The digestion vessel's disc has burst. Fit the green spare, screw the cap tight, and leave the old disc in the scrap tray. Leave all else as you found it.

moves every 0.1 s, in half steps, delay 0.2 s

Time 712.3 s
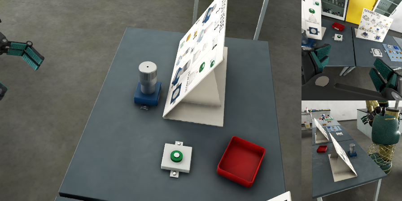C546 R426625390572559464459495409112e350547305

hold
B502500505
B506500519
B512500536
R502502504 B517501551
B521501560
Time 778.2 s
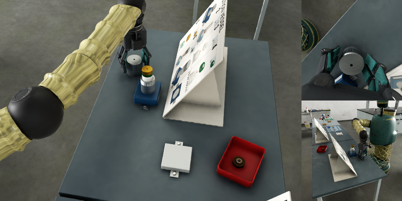C546 R485687479500600500594500535072e437631369

hold
hold
R500500500500500500479
hold
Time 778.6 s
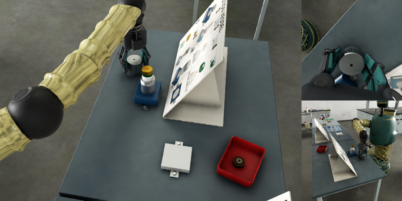C546 R485687479500600500594500535066e437631369

hold
hold
hold
hold
R500478500
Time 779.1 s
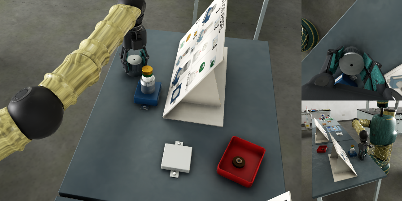C546 R485687479500600500594500535056e437631369

R500452500
R499418497500498500500
R500396496500496500500
R503388490500492500500
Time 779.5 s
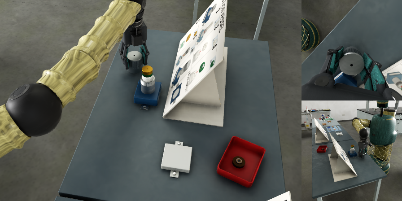C546 R485678479500600500594500535055e435627370

R504392486498488499500
R507404476498478499500
R513420466500468500500
R521450448500456500500
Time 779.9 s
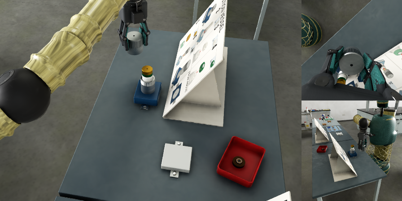C546 R486656476500600500589500545055e431619371

R526478436500444500500
R527494430500436500500
R526496427499434502500
R527500426499434502500
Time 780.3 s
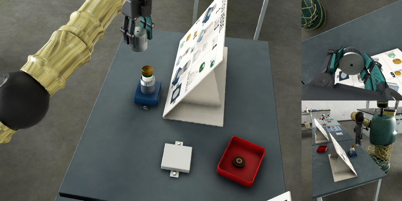C546 R491650463501600500565500576055e436615358

R526508432502438501500
R519524451500454500500
R510538471499474502500
R502546489499488502500e514516480
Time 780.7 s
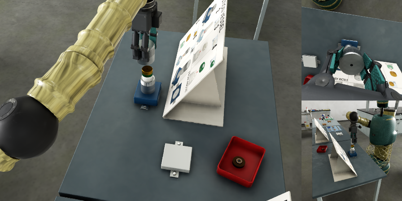C546 R496653449501600501526499596055e443616343

R500546496e510514487
R500542500
R499534502
R500518500
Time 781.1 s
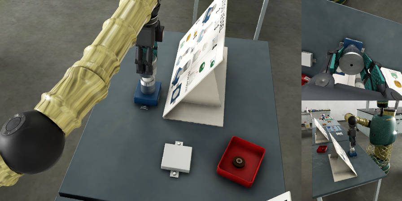C546 R497663448500600500521500598055e446620340

hold
R498496499
hold
hold
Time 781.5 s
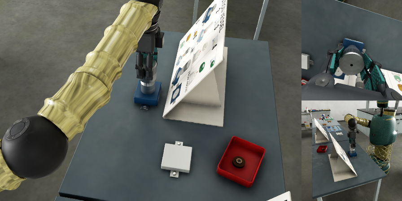C546 R497666448500600500521500598055e446622339

hold
hold
R497496501
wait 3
R500498500
R500502500
R498506499
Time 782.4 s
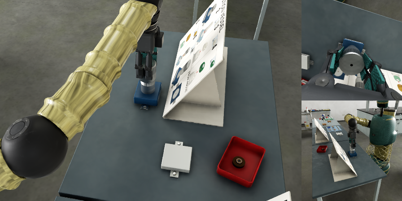C546 R497666448500600500521500598055e446622339

R498506499
R500506500
R500506500
R500506500
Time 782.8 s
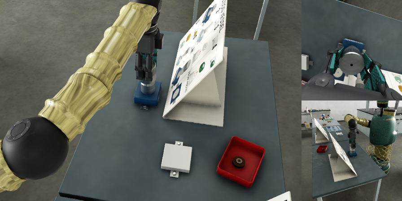C546 R497667448500600500521500598055e447622339

hold
hold
R498496499500500500500
hold
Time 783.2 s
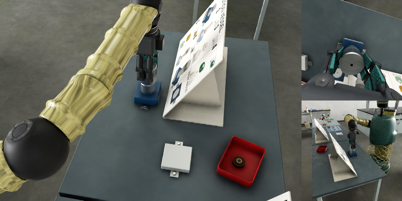C546 R497668448500600500521500598056e447623339

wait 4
R497496498500542500500
R497496498500586500500
R497498498499602502500
R495498497499604502500
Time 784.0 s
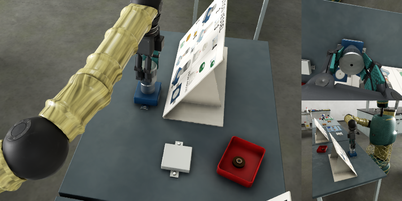C546 R497668448500600500550500587055e446621339

R495498497497604501500
R495498497497604501500
R495498497499604502500
R495498497499606502500
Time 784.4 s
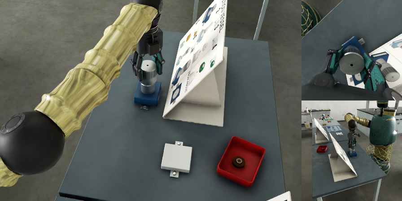C546 R497668448500600500596500528055e445618340

R495498497499608502500
R495500497499608502500
R495500497499608502500
R495500497499610502500
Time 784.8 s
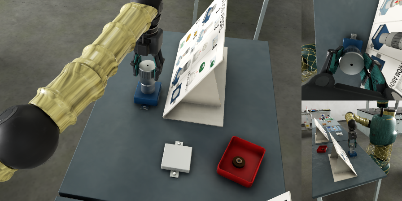C546 R498668448500600501587500451055e443614340

R495500497499610502500
R495500497499608502500e483472509
R495500497498608503500
R495500497498608503500
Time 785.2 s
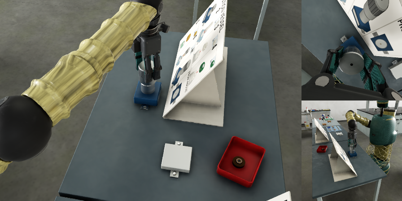C546 R498668448501600501524501403055e440608341

R495500497499608502500
R495502497497608501500
R495502497497610501500
R495502497497608501500
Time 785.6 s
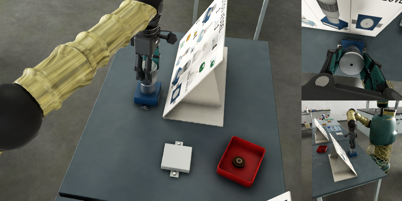C546 R498668448501600501447501415055e437603343

R496502495497608501500
R496502495499608502500
R496502495499578502500e481478517
R498502496496534502500
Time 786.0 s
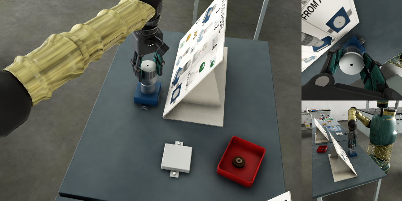C546 R498668448501600502402501480055e432598346

hold
hold
R500496500500500500500
hold
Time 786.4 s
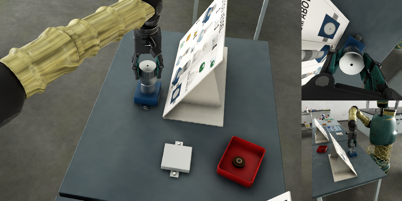C546 R498668448501600501400501494055e431597348

hold
hold
R501500498500500500512
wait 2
R497500501
R497500501500492500500
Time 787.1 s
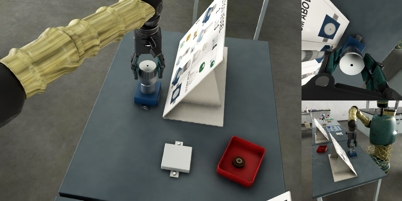C546 R498668447501600501400501494067e431597348

R498502499499454502500
R498504496499414502500
R497504498500394500500
R498498499500392500500
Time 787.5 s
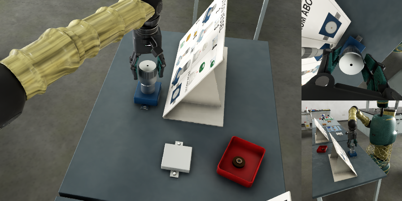C546 R497668447500600500404501471067e433599346

R497498501500392500500
R499500502502390501500
R500500500502390501500
R500500500500390500500
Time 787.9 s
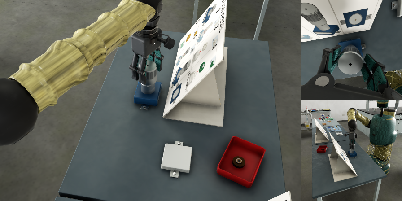C546 R497669447500600500455501410067e438605342

R499500502500392500500
R499500502500396500500
R498500499500396500500e510516494
R498500499500396500500
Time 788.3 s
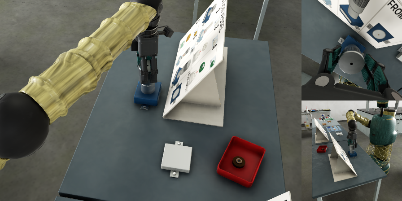C546 R497669447500600500535501406067e441611341

R500498500500396500500
R499500502502396501500
R499500502502396501500
R498498499500396500500
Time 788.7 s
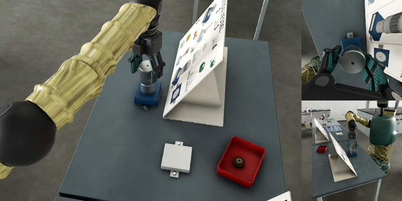C546 R497669447500600500591500458067e444615339

R500498500501396498500
R500500500500396500500
R498500499500396500500
R499500502500396500500
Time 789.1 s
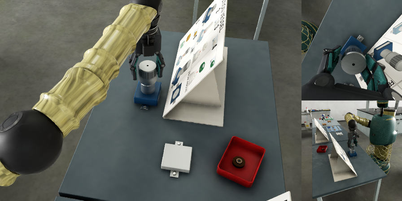C546 R497669447500600501594500535067e446619339

R500498500500396500500
R500500500500396500500
R497500501500398500500
R497500501500396500500
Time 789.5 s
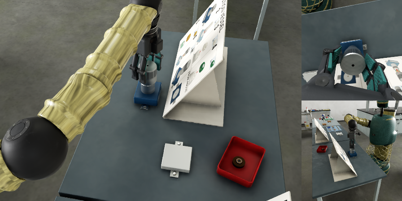C546 R497668447500600500542500591067e447623338

R497498501500408500500
R500500500500448500500
R500500500500484500500
hold
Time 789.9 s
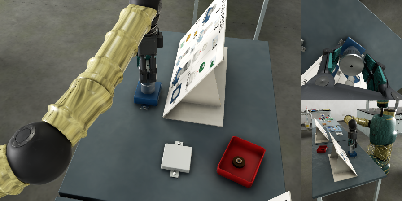C546 R496668447500600500474500597067e448626338

R500500500500500500477
hold
hold
hold
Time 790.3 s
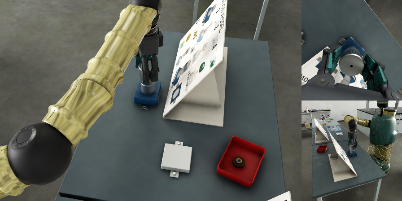C546 R497669447500600500471500596057e448626338

R500500500500514500500e493482500
R500502500500554500500e485460503
R500502500498588499500
R501502498498602499500
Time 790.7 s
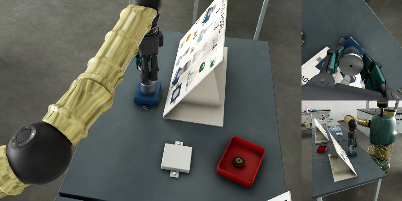C546 R496668448500600500480500598056e447622339

R500502496497606501500
R500502496497606501500
R500502493497606501500
R500502493497606501500
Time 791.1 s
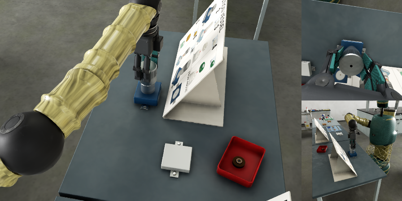C546 R497668448500600501552499585056e445617340

R498502492499608502500
R497502489499608502500
R497502489496606502500e486474504
R494502490495606504500e483472509
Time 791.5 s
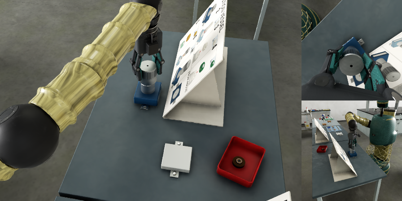C546 R497668449501600502597499523056e443613340

R493502492496606502500
R493502492496602502500e491484504
R493502492496596502500e494492503
R494502494496596502500
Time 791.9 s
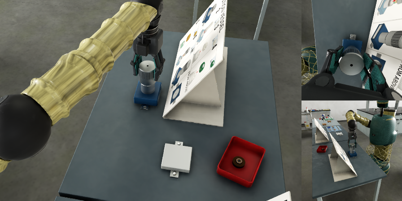C546 R498668448501600502585500448056e440609341

R494502494496602502500
R494502494496608502500
R494504494497610501500
R493504496497610501500
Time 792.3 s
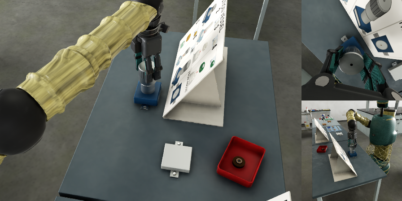C546 R498669448501600502528501404056e438605343

R493504496498612503500
R493504496498612503500
R495504497496610502500e471470522
R495504497496610502500
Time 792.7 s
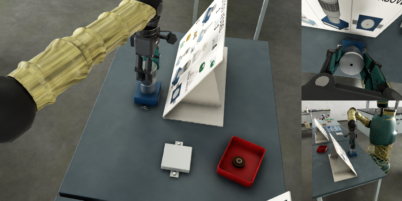C546 R498668448501600502448502415056e434600345

R495504497496610502500
R496504495496598502500
R496504495496556502500
R498504496496518502500
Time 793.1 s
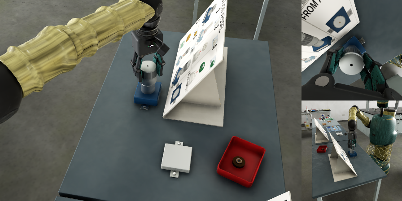C546 R498668448501600502402502478056e428594349

hold
hold
R500500500500500500500
hold
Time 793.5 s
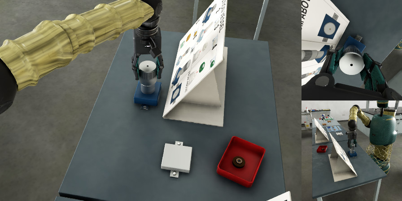C546 R498668448502600501400502494056e427594350

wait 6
R500500500500500500511
hold
hold
hold
R500500500500498500500
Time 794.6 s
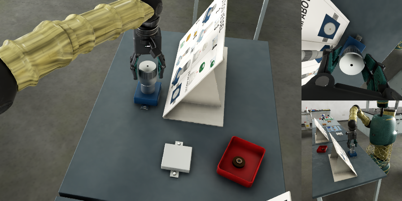C546 R498668448502600501400502494067e427594350

R497500501499464502500e523524484
R497502498499420502500
R500504496499396502500
R498500499500390500500
R496498502500390500500
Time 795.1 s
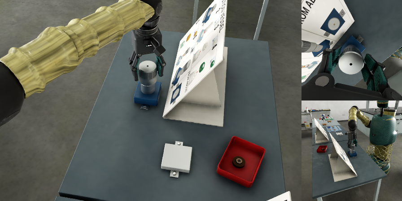C546 R498669447501600501410501456067e433599346

R497500501502392501500
R500502500502392501500
R500500500500392500500
R499500502500396500500
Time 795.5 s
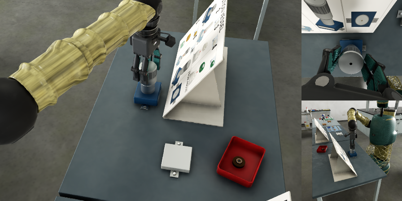C546 R497669447500600501471501404067e438605343

R497500501500404500500e510514494
R498500499500406500500e506508494
R498498499500402500500
R500500500502396501500
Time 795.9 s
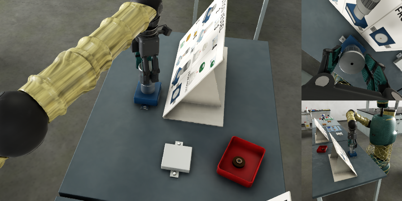C546 R497669447500600500545500411067e440608341

R502500501502396501500
R500498500500396500500
R497500501500396500500
R499500502500396500500
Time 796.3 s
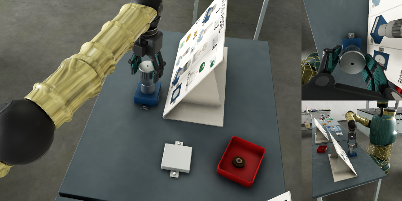C546 R497669447499600501594501467067e443614340

R500500500500396500500
R497500501500396500500e506514497
R498500499500396500500
R500498500500394500500
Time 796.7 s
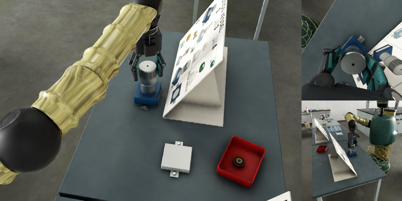C546 R497669447500600500590500543067e445618339

R500500500500396500500
R500500500500398500500
R498498499500396500500
R497500501500396500500
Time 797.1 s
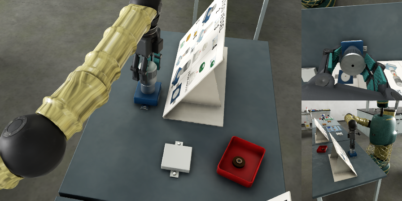C546 R497669447500600500533500594067e447621339

R499502502500426500500
R500500500500468500500
R500498500
R500498500500502500477
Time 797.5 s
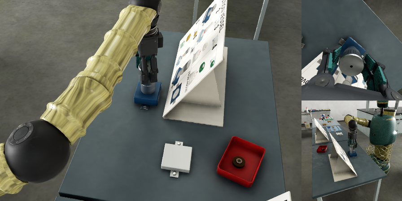C546 R497669447500600500472500596067e448624338

R499500502
hold
R498500499500500500500
hold
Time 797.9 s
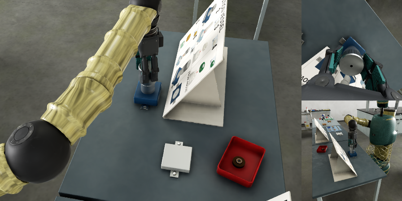C546 R497669448500600500472500596057e448624338

R498500499500530500500e487468502
R498502499500574500500
R498502499500598500500
R499502497499604502500e489476503
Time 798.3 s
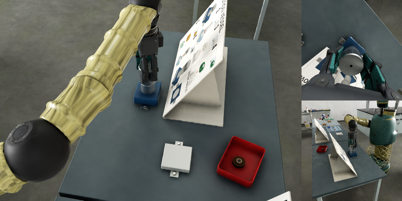C546 R497669448500600500488500599057e446620339

R500502496499606502500
R499502495499608502500
R499502495497606501500
R498502492497606501500
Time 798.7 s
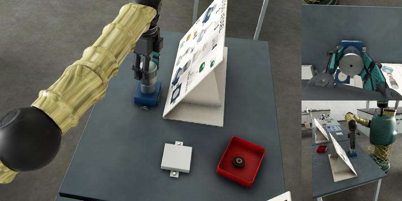C546 R497669448500600501560499580057e444615340

R495502493497606501500
R494502494499606502500
R493502496499604502500
R493502496498600503500
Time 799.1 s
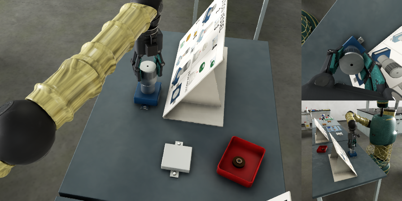C546 R498669448501600501599499514055e441611340

R493502496498596503500
R493502496498600503500
R493502496498606503500
R493502496498608503500
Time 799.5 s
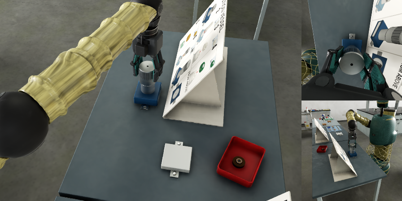C546 R498669448501600501582500443055e439606342

R495502497498610503500
R495502497498612503500
R495504497499612502500
R495504497499610502500
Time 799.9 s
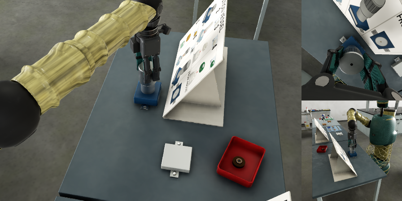C546 R498669448501600501516501401055e435602344

R495504497499610502500
R496504495497612501500
R496504495496612502500e471476525
R496504495496610502500
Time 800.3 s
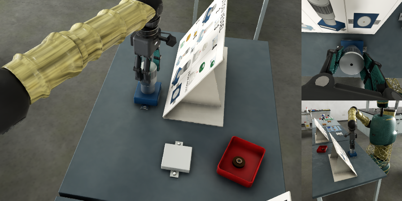C546 R498669448501600502438502421055e431597348

R496504495496608502500
R496504495496574502500
R496504495496530502500
hold
